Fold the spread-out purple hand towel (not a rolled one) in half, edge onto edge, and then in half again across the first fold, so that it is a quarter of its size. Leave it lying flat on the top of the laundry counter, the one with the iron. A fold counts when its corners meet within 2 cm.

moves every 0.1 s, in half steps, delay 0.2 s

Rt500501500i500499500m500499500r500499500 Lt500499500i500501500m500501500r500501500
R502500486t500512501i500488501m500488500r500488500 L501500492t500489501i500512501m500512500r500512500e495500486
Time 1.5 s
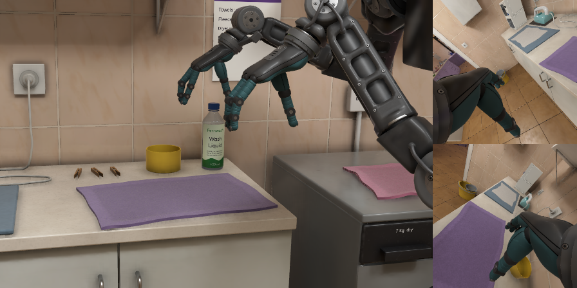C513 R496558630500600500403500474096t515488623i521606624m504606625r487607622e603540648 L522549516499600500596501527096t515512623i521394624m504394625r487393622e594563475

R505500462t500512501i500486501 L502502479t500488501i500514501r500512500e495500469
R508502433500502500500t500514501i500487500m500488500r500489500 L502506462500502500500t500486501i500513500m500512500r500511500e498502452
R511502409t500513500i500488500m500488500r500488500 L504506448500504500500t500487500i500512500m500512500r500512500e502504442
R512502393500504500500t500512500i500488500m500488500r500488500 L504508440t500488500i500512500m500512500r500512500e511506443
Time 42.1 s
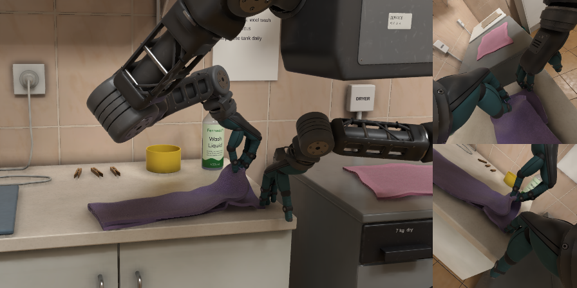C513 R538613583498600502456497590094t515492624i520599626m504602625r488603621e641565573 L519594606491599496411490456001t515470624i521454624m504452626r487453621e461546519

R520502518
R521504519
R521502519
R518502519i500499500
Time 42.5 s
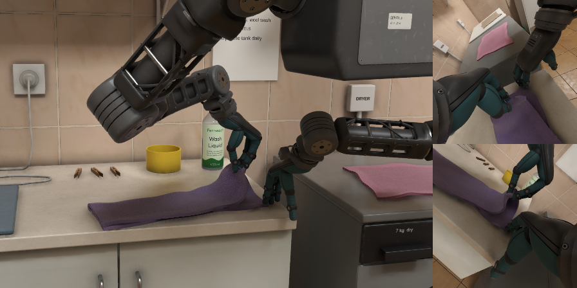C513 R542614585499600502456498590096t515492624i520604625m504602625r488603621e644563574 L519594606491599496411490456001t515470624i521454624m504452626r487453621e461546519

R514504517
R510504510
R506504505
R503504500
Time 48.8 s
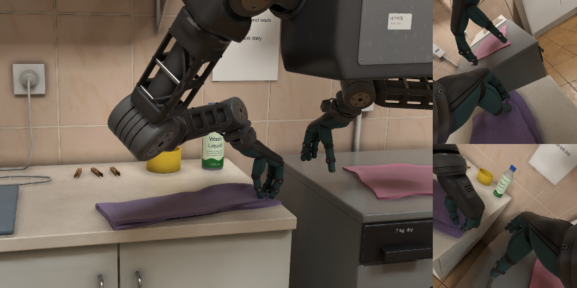C513 R566593613499600501456498590095t515492624i521602625m504602625r488603621e669541591 L534610606500600501410500456010t515468625i521442626m504442625r488450622e470554518

Lt500494499i500507499m500505500
Lt500498499i500508498m500505500
Li500508498m500506500
Lt500495499i500505499m500502499
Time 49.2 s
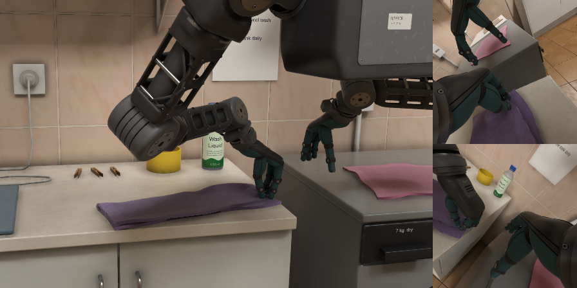C513 R566593613499600501456498590095t515492624i521602625m504602625r488603621e669541591 L534610606500600501410500456004t515465625i521446626m504447626r488452622e470554518

Lt502478493i499510496m500504497
Lt504463484i497518491m501509494
Lt506455475i497525486m501513492
Li496525487
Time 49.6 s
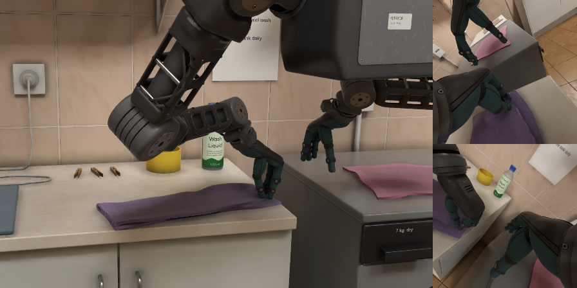C513 R566593613499600501456498590095t515492624i521602625m504602625r488603621e669541591 L534610606500600501410500456001t515464625i523448626m504448626r488452622e470554518

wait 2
Lm498513493
L500500500
L502494499
L505488497
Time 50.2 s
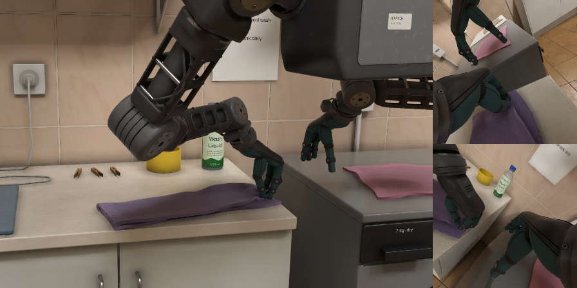C513 R566593613499600501456498590095t515492624i521602625m504602625r488603621e669541591 L534610606500600501410500456000t515462624i521448626m508448626r488452622e470554518

L511484492
L518486487
L521498485
L521510485
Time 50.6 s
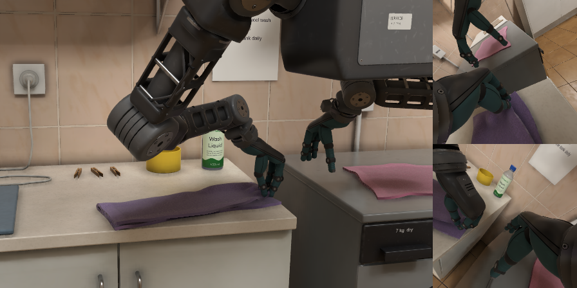C513 R566593613499600501456498590095t515492624i521602625m504602625r488603621e669541591 L536607604500600501410500456000t515462624i521448626m509448626r488452622e470554517

L515514490
L508510494
L503506498
hold
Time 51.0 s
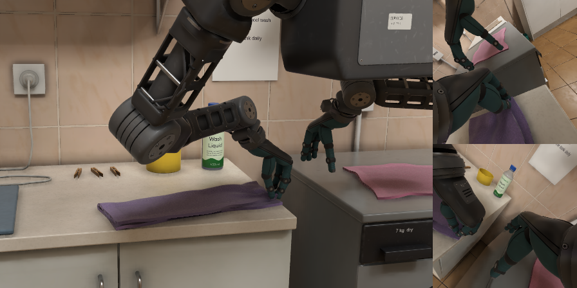C513 R566593613499600501456498590095t515492624i521602625m504602625r488603621e669541591 L539609602500600501410500456000t515462624i521448626m509448626r488452622e471555516

hold
hold
Lt505463480i498521489m496512493r500499500
Lt502481491i499506497m496502497r499492500
Lt501503499i500490499m498489499r500482500
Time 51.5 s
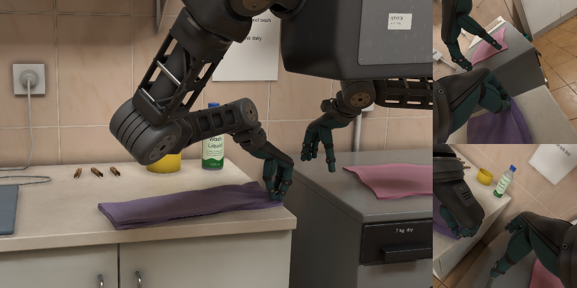C513 R566593613499600501456498590095t515492624i521602625m504602625r488603621e669541591 L540610602500600501410500456000t515462624i521448626m509448626r488452622e471555516

Lt501512500i500484500m501487499r500485500
Lt501515501i500485499m501485500r501492499
Li500491500m500492501r500494500
Lt500504501i500498500m500497501
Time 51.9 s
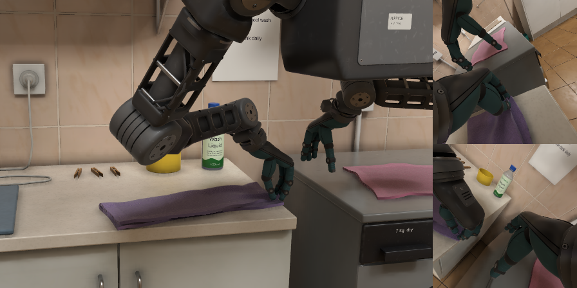C513 R566593613499600501456498590095t515492624i521602625m504602625r488603621e669541591 L540610602500600501410500456011t515465623i521439625m504439624r487438622e471555516

Li500501500m500501500
L500496500t500508500i500493500m500493500r500490500
L500488500t499510499i500493500
L498482501
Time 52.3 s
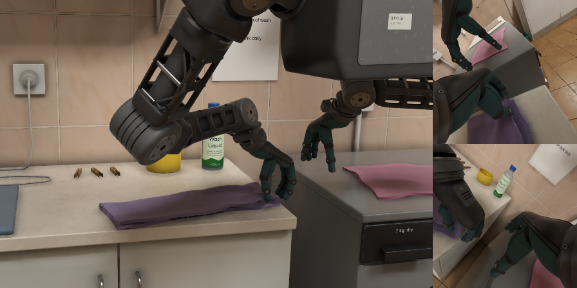C513 R566593613499600501456498590095t515492624i521602625m504602625r488603621e669541591 L540610602500600501410500456029t515475625i521431625m504431625r487432622e471555516

L500478500t500502500
L500482500
L500492500
Lt500499500
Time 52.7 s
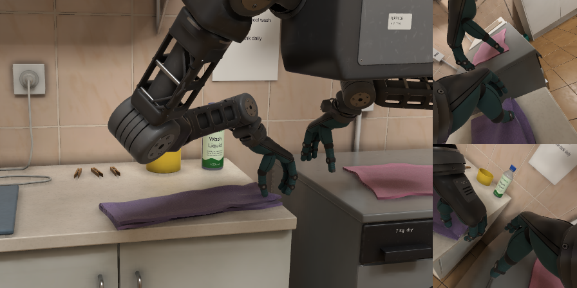C513 R566593613499600501456498590095t515492624i521602625m504602625r488603621e669541591 L540606602500600501410500456045t515484624i521424625m504424625r487423622e471555516

hold
hold
L495500511498502504500
L487500524496504508500
L480500541494506512500
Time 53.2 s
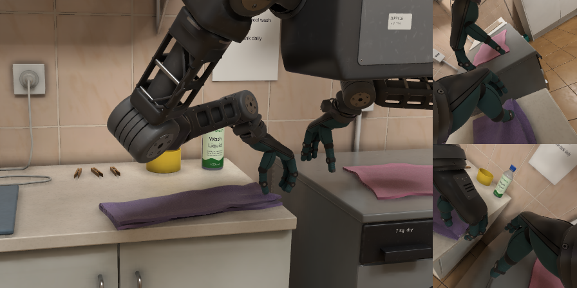C513 R566593613499600501456498590095t515492624i521602625m504602625r488603621e669541591 L540605602500600500410500456044t515483624i521424625m504424625r487423622e470554517

L478502548493506515500
L480502541495506513500
L485500528496504508500
L492500513498502504500
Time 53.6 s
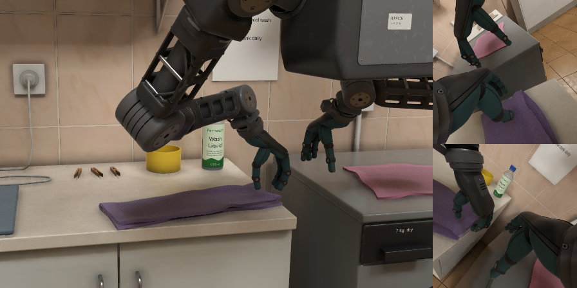C513 R566593613499600501456498590095t515492624i521602625m504602625r488603621e669541591 L535605610491599496409490460044t515483624i521424625m504424625r487423622e472551526

hold
L500500500
hold
L500502500
L500510500
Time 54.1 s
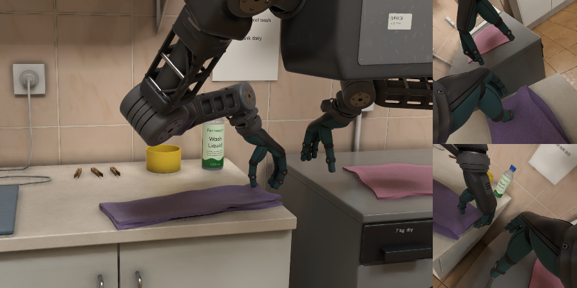C513 R566593613499600501456498590095t515492624i521602625m504602625r488603621e669541591 L534605613488599495409487462044t515483624i521424625m504424625r487423622e474550530

L500520500
L498524501
L498526501
L500524500
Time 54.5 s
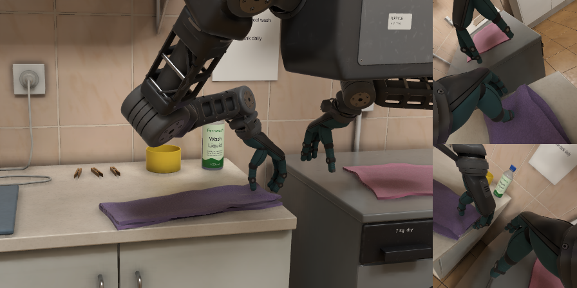C513 R566593613499600501456498590095t515492624i521602625m504602625r488603621e669541591 L533608613488599495409487461044t515483624i521424625m504424625r487423622e474550530

L499520498501498502500
L498516497
L495510496m500497502
L495508496t500498500
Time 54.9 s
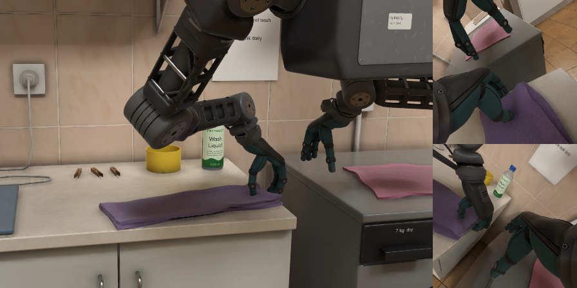C513 R566593613499600501456498590095t515492624i521602625m504602625r488603621e669540591 L534611613488599496409487461043t515484624i521424625m504427624r487423622e476551529

Lm499496502
Lm499495502
hold
Lt501498500m499495503
Lm499494503
hold
Lt500494500i500505500m500501502r500506500
L496508498t500495500m500503501
Lt500495500i500505500m500504501r500506500
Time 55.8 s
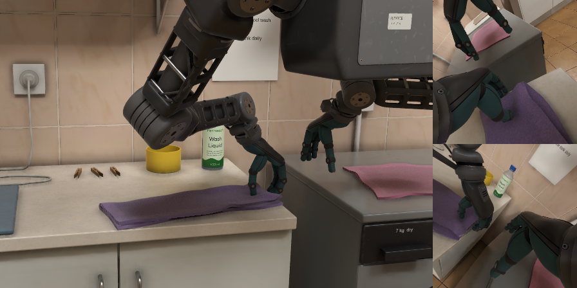C513 R566593613499600501456498590095t515492624i521602625m504602625r488603621e669541591 L534611613488599496409487461042t515482624i521424625m504426625r487423622e475551529

L495506496t500495500i500501500m500504500r500506500
Lm500504500r500506500
L496508498498500501500t500495500i500501500m500505500r500506500
L498508497t500494500r500506500
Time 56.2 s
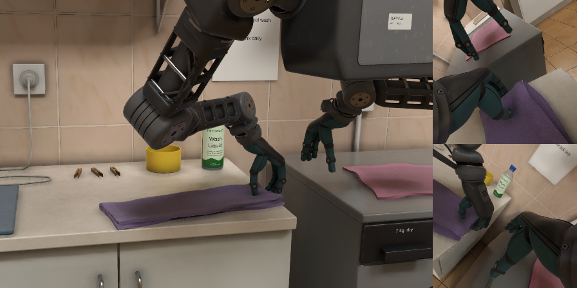C513 R566593613499600501456498590095t515492624i521602625m504602625r488603621e669541591 L534611613488599496409487461034t515478625i521426626m504430625r487432622e475551529

Lm500505500r500506500
Lt500493500m500505500r500506500
L498506497t500493499m500505500r500506499
Lt500497499m500505500r500506499
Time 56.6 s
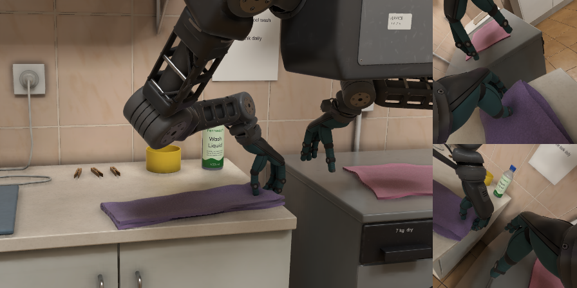C513 R566593613499600501456498590095t515492624i521602625m504602625r488603621e669541591 L533611613488599495409487461029t515475625i521426626m504436625r487439622e476551529

L498508497m500506499r500506500
Lm500506499r500505500
Lm500506500r500505500
Lt500498500m500506500r500506500
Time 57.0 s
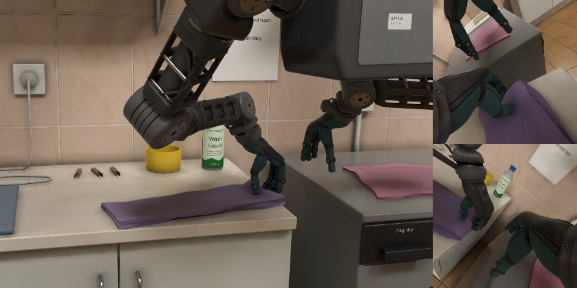C513 R566593613499600501456498590095t515492624i521602625m504602625r488603621e669541591 L534611613488599495409487461026t515474625i521426626m504441626r487446622e475551529

Lm500507499
Lm500508499
Lm500508499
Lt500496499i500502499m500506498r500499500
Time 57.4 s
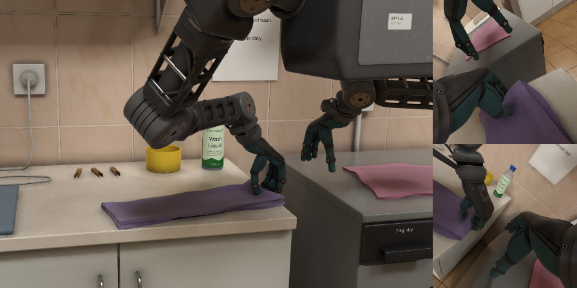C513 R566593613499600501456498590095t515492624i521602625m504602625r488603621e669541591 L534611613488599495409487461024t515475625i521427626m504445627r487452622e476551529

L498506497t502480495i500511498m501507496r500493499
Lt504465487i499520495m501511493
Lt505456480i499527492m502514491
L494508495t504464482
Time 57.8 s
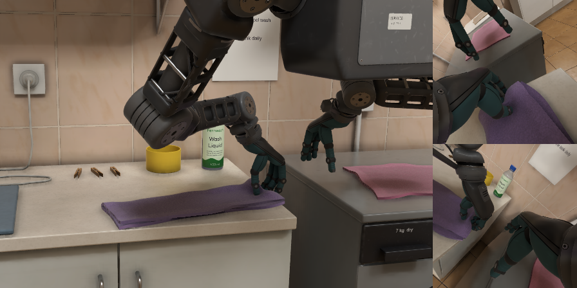C513 R566593613499600501456498590095t515492624i521602625m504602625r488603621e669541591 L534611613488599495409487461017t516470624i521427626m504448627r487448621e476551530

L489508495t502473485i499524491m504516491r500501501
Lt501475486i499525492m505517492r500502501
Lt501475486m504518492
L487510495
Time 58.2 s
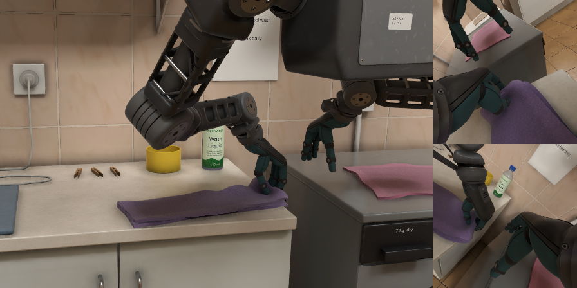C513 R566593613499600501456498590095t515492624i521602625m504602625r488603621e669541591 L535611613489599496409488461001t520455620i520432625m503446627r487446622e476551530

Lt500473485i501522492m503519491r500502500
Lm502519490
Lt500472484m502519490r500502499
Li498521491
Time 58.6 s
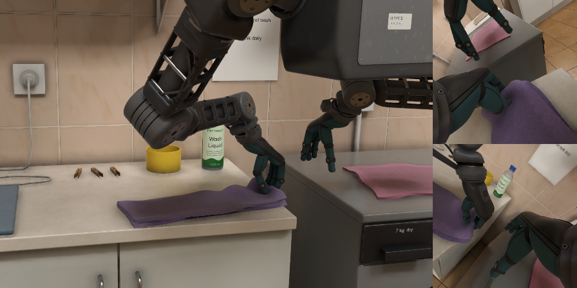C513 R566593613499600501456498590095t515492624i521602625m504602625r488603621e669541591 L534611613488599496409488461000t522456620i522437625m504447628r487449622e476551529

hold
Lt499471484i498522491r500501500
hold
hold
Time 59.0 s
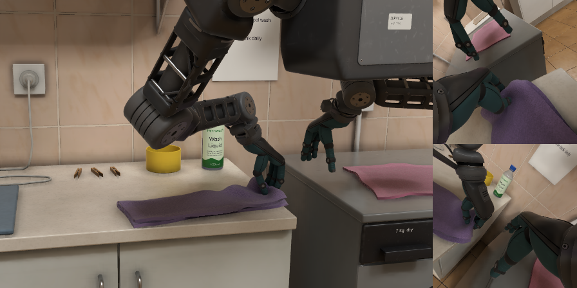C513 R566593613499600501456498590095t515492624i521602625m504602625r488603621e669541591 L534611613488599496409487461000t521455620i520436625m503448627r487450621e476551529

hold
L494502495
L493490493499500498500i502523491
L488474494499500496500r500501500
L485460493501500494500t498474486i500521492m503517491
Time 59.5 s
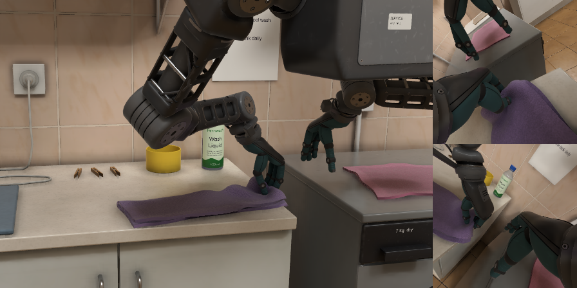C513 R566593613499600501456498590095t515492624i521602625m504602625r488603621e669541591 L533611613488599495409487461000t521455621i519436625m503448628r487451621e475551529

L477448492503500490500t495481491i498517494m502512493
L471444487503500488500t494488495i498513496m501507496
L471454487503498490500t494491496i500512496
L479470491
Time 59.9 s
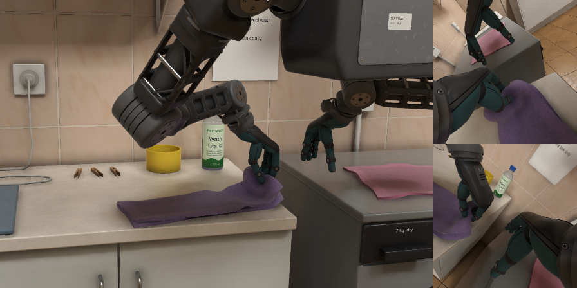C513 R566593613499600501456498590095t515492624i521602625m504602625r488603621e669541591 L530601611494600497408493461000t524454621i521436626m503453626r487451621e471550526

L489486495500500497500
hold
L500500500
hold
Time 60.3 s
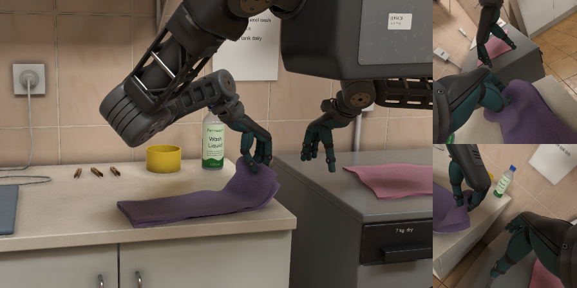C513 R566593613499600501456498590095t515492624i521602625m504602625r488603621e669541591 L526596609497600498408497461000t523454621i521435626m502453626r487452621e466549522

L497498500
L487488492502500496500
L474476484504500492500
L453464472505500489500
L437458464506500488500
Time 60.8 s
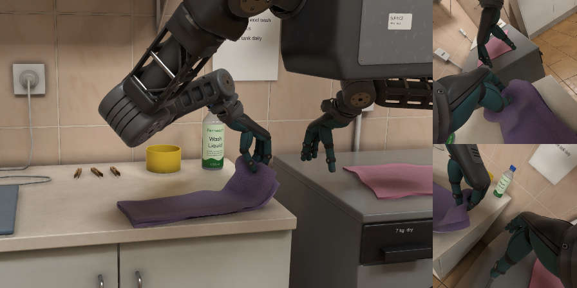C513 R566593613499600501456498590095t515492624i521602625m504602625r488603621e669541591 L525595609499600499408498461000t523454621i521435626m502453626r487452621e465548521

L429458460507500485500t494489496i500513496
L429462460506500484500t495485493i500516495m503508495
L428470458506500484500t495482491i499518494m503509495
L424480456507500485500t496478488i499520492m502511493
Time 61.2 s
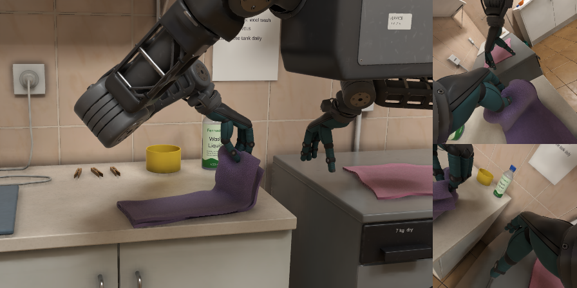C513 R566593613499600501456498590095t515492624i521602625m504602625r488603621e669541591 L513586602507600504408508461000t523454621i521435626m502453626r487452621e456546509

L423498454505500487500t495475486i499522491m499513492
L423512454503500488500t494481490i500518493m499511493
L424526456503500488500t493487494i500514495m500508495
L429532460503500488500t492492497i499511497m500506497
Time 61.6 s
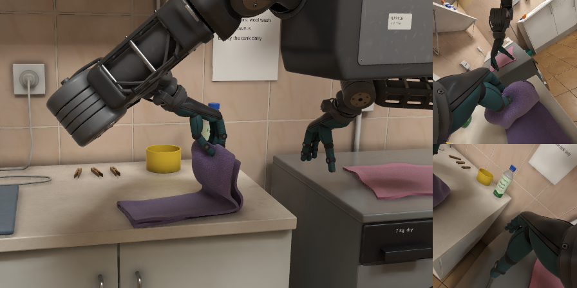C513 R566593613499600501456498590095t515492624i521602625m504602625r488603621e669540591 L498582592518598509410520461000t525453621i521436625m505453626r487452621e450542494

L445530468503500490500
L465522478i500512496
L483512490502500499500
L495504496
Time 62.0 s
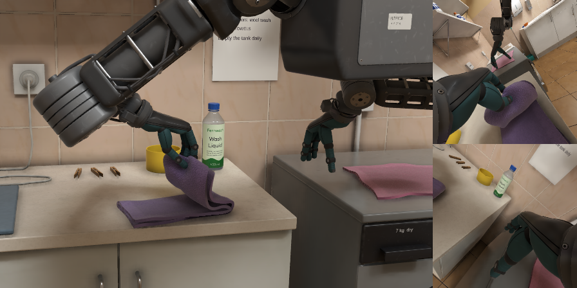C513 R566593613499600501456498590095t515492624i521602625m504602625r488603621e669541591 L483588583526596511412529462000t525454621i520435626m504454625r487452621e448540484

hold
hold
hold
hold
hold
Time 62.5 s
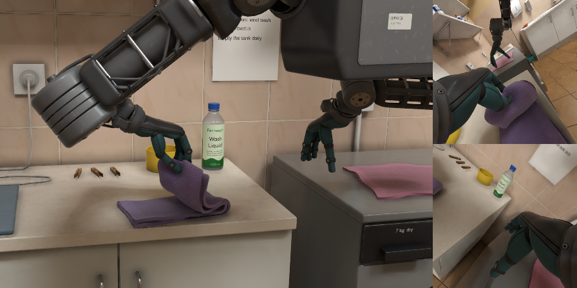C513 R566593613499600501456498590095t515492624i521602625m504602625r488603621e669541591 L481589582527596512412529462000t525454621i520436626m504454625r487452621e448540482

hold
L507490507500508500500
L516478516499516498500
L527468525500524497500
L535462529500530497500
L539460531500534497500
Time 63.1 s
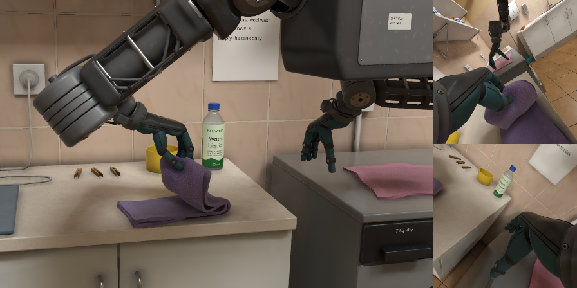C513 R566593613499600501456498590095t515492624i521602625m504602625r488603621e669541591 L483587583528595510410530467000t525454621i520436626m504454625r487452621e448540485

L541464530499534498500
L541470530500534497500e512496575
L543474529499534496500
L544476527499532496500
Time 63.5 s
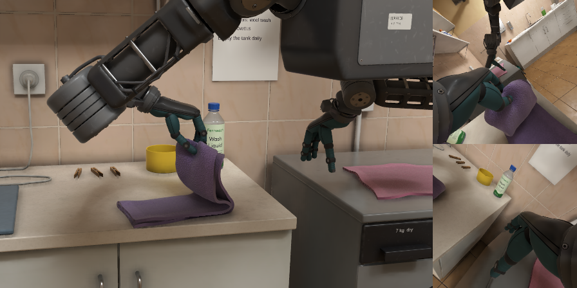C513 R566593613499600501456498590095t515492624i521602625m504602625r488603621e669541591 L491579589531595503406531489000t526453621i520436626m504455625r487452621e450542500

L544478527500532497500
L535484522499526498500
L524490517499518498500
L513498508
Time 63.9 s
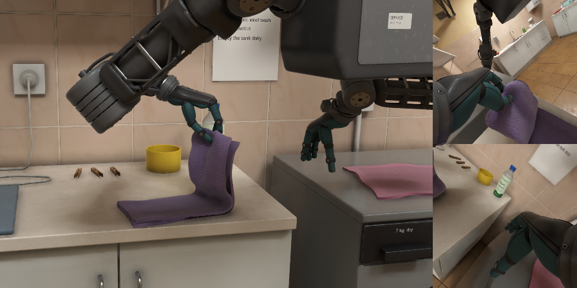C513 R566593613499600501456498590095t515492624i521602625m504602625r488603621e669540591 L500574595533594495407534513000t527453621i520436626m504456625r487452621e454541516

hold
L499500498500500500500
hold
hold
